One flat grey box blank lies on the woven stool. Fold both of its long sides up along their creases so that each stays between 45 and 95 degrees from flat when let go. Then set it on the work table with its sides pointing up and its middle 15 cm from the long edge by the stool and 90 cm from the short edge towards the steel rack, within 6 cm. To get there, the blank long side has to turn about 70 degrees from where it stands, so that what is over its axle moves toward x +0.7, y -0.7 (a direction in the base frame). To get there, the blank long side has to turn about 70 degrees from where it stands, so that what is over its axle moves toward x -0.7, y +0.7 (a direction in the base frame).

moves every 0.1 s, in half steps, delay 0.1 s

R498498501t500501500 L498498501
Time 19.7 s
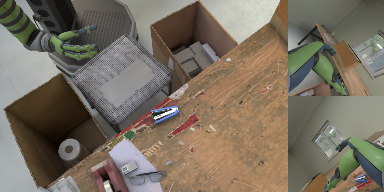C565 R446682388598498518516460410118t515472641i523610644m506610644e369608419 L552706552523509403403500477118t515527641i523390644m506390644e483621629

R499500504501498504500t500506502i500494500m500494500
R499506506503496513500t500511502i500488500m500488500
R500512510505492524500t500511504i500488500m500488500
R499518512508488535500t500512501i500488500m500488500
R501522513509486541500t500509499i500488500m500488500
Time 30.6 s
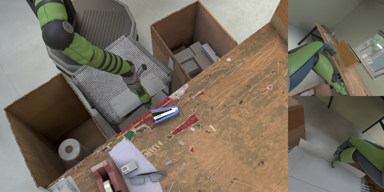C565 R474828395492599512558514420000t515536646i522551642m506552643e414687397 L552706552523509403403500477118t515527641i523390644m506390644e483621629

Rt501509499i500494498m500496499
hold
Rt501510499i499494498
hold
R498492501495500497500
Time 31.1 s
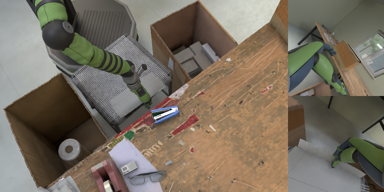C565 R474828395492599512558514420000t515536646i523550643m506550643e414687397 L552706552523509403403500477118t515527641i523390644m506390644e483621629

R497482503486500491500e469514493
R495472505475500482500
R495462505469500476500
R494458507465500473500
R496456509464500471500
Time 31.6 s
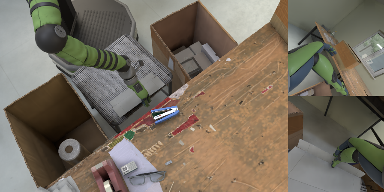C565 R474823395502600497559497419000t515536646i523550643m506550643e407690396 L551706552523509403403500477118t515527641i523390644m506390644e483621629

R493458511462500471500
R493460513462500471500
R491460514462500471500
R489462514462500471500i499494498m500496498e475550509
R488464518462500471500
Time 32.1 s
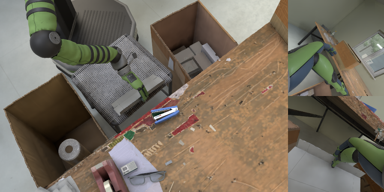C565 R474814395522593470554463425000t515536646i523550643m506550643e399696396 L552706552523509403403500477118t515527641i523390644m506390644e483621629

R486468517462500471500
R485468521462500471500
R482470523462500471500
R480474526462500471500
R476478531461500472500e493572529
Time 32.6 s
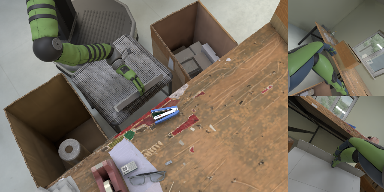C565 R472806398540575447543433439000t515536646i523549643m506550643e396707399 L552706552523509403403500477118t515527641i523390644m506390644e483621629

R473482537465500473500e476576531
R467486544470500479500e460576532
R465490545479500485500e450564529
R464494547e445550524
R465500545e441542523
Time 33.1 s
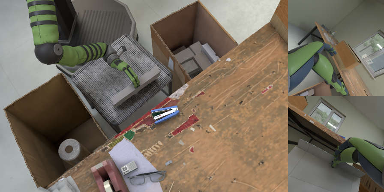C565 R466802405550554432531416456000t515536646i523549643m506550643e391722405 L552706552523509403403500477118t515527641i523390644m506390644e483621629

R465506545i498493497m499495498e439540525
R468516542501500502500e440540527
R473526535505500505500e440538529
R480534526511500507500e442534530
R488536518512500509500e451524524
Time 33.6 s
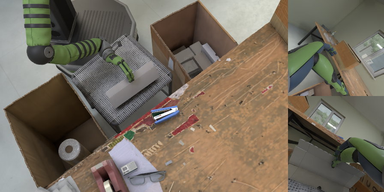C565 R460805414549555433532417455000t515536646i523549643m506550643e378731410 L552706552523509403403500477118t515527641i523390644m506390644e483621629

R500526500516500510500e472504506
R518510477518500512500e491480486
R534496452519500515500e503458468
R548492437523498518500e511446462
R554494428525498518500e529436455
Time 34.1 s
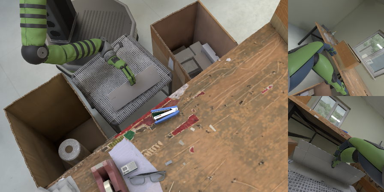C565 R462810411544567440539426445000t515536646i523549643m506550643e372731411 L552706552523509403403500477118t515527641i523390644m506390644e483621629

R557498425525500518500e539434458
R554510426523500516500e543444465
R548528433523500516500e538462478
R536550451519500515500e534490494
R519568474516500512500e527516508
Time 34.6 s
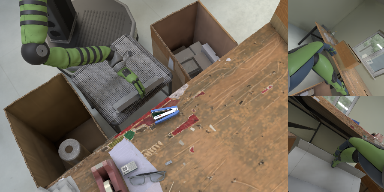C565 R473814396534582454548443433000t515536646i523549643m506550643e379719403 L552706552523509403403500477118t515527641i523390644m506390644e483621629

R503572497
R491564510
R489542514
R491522510500500500500i498491496m500494496
R497508505
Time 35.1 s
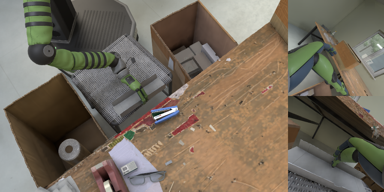C565 R473827396531586459550448430000t515537646i523550643m506550644e383724405 L552706552523509403403500477118t515527641i523390644m506390644e483621629

hold
hold
R502478499
R506452493
R511412488500500500500e488444471
R513388487e484426463
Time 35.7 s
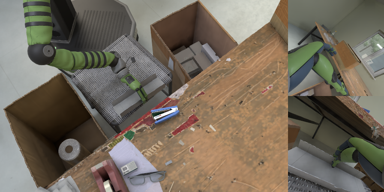C565 R474824396531586459550449430000t515537646i522550643m506550643e383722405 L552706552523509403403500477118t515527641i523390644m506390644e483621629

R515370487e484414461
R514368491e490408463
R516366493501500502500e491406467
R517366496e494406472
R519366498e498404475
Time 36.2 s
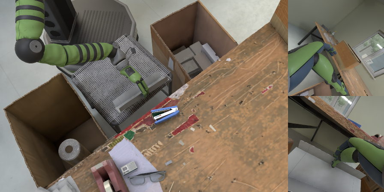C565 R477802393531586459550449430000t515537646i522550643m506550643e380704397 L552706552523509403403500477118t515527641i523390644m506390644e483621629

R520368501e503408480
R524370502502498500500e504406484
R529370501e507404487
R533372498e511402490
R540374497e519408496 Le498504501
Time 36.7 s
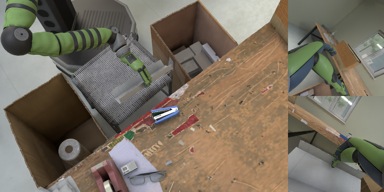C565 R482771392530587461551451429000t515537646i522550643m506550643e380684393 L552706552523509403403500477118t515527641i523390644m506390644e483621629

R549376491502500500500e523408499
R558382487501500502500e532414503
R571392478e538424505
R583404470e546440507
R594416458502500500500e552456508
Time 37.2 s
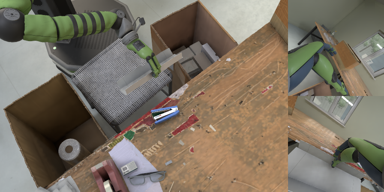C565 R493745390529588462552452429000t515537646i522550643m506550643e386665392 L552706552523509403403500477118t515527641i523390644m506390644e483621629

R600432451e561468510
R603448444e564486509
R605460438e570496510
R606470434500500500500e573510511
R607480430e577516514
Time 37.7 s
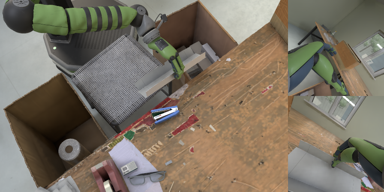C565 R515732379528588463552453428000t515537646i522550643m506550643e398658394 L552706552523509403403500477118t515527641i523390644m506390644e483621629

R607486428500498500500e583528515
R606490426500498500500e582530519
R604496426e589540523
R601500427500500500500e592542530
R587500436e587540531
